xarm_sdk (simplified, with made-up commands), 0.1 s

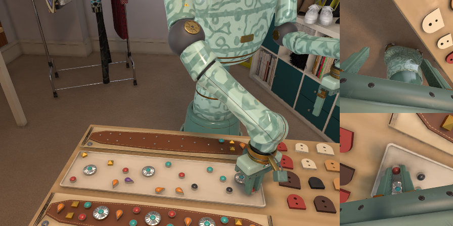R 507 -248 27, 0 -1 -100, -1 -100 1, 17. L 408 172 101, 0 0 -100, 0 -100 0, 110. Base. Camera 845 -683 628, -73 39 -57, 48 88 -1
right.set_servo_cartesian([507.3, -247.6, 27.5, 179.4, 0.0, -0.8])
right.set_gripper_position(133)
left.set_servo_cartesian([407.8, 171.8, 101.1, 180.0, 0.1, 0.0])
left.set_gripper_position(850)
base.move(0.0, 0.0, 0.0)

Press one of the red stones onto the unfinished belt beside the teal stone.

right.set_servo_cartesian([501.5, -246.6, 47.0, 179.4, 0.0, -0.3])
right.set_gripper_position(3)
left.set_servo_cartesian([407.7, 171.6, 101.3, 180.0, 0.0, 0.0])
